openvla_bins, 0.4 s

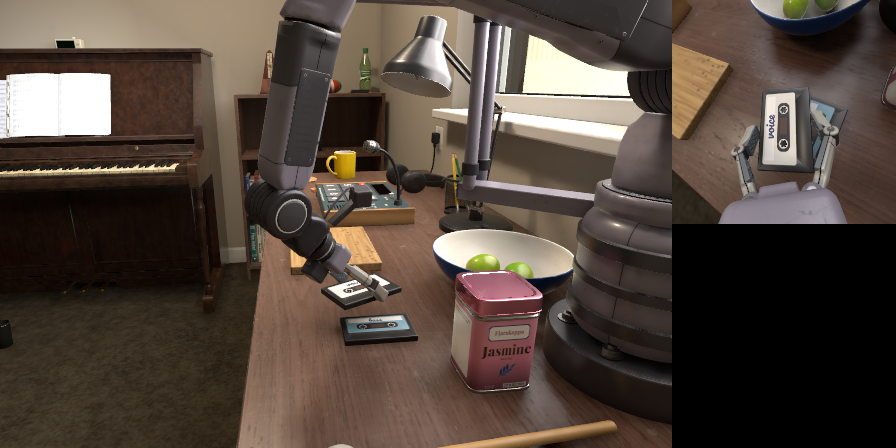R 34 87 626, 50 53 68, 70 22 -68, 65. Camera 1091, -1 -95 -30

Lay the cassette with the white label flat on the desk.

119 154 62 127 140 132 136
